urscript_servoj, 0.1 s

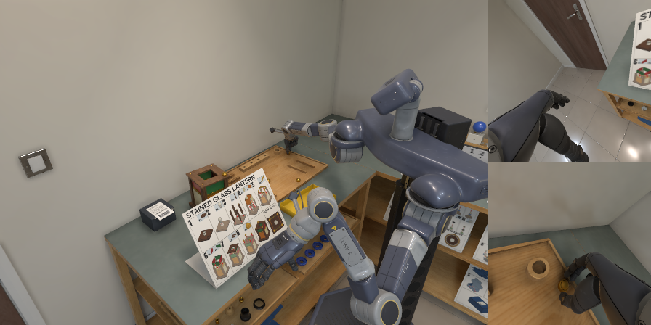R joints 102 80 -103 25 65 -51 59, 48 -880 36, 0 0 -100, -50 -87 0, 29, tips 15 25 124, 24 69 126, 6 69 125, -10 40 66, -22 39 59. L joints 28 69 -32 98 36 -115 25, 535 209 295, 0 0 -100, -100 0 0, 96, tips 15 12 123, 21 -106 124, 4 -106 125, -13 -107 122, -28 -104 102. Torso joints 513. Base. Camera 733 759 963, -20 -84 -49, -96 26 -4
servoj([1.7719, 1.3887, -1.7942, 0.4406, 1.1272, -0.8948, 1.0351]) # right
rq_move(179) # right
set_thumb([0.015, 0.025, 0.124]) # right
set_index([0.024, 0.069, 0.126]) # right
set_middle([0.006, 0.069, 0.125]) # right
set_ring([-0.010, 0.040, 0.066]) # right
set_little([-0.022, 0.039, 0.059]) # right
servoj([0.4907, 1.1979, -0.5609, 1.7079, 0.6281, -2.0040, 0.4335]) # left
rq_move(0) # left
set_thumb([0.015, 0.012, 0.123]) # left
set_index([0.021, -0.106, 0.124]) # left
set_middle([0.004, -0.106, 0.125]) # left
set_ring([-0.013, -0.107, 0.122]) # left
set_little([-0.028, -0.104, 0.102]) # left
set_torso([0.513])
set_base([0.000, 0.000, 0.0000])

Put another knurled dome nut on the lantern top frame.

servoj([1.7764, 1.3816, -1.7993, 0.4550, 1.1159, -0.8912, 1.0536]) # right
rq_move(177) # right
set_little([-0.021, 0.039, 0.060]) # right
set_base([0.000, 0.000, 0.0002])
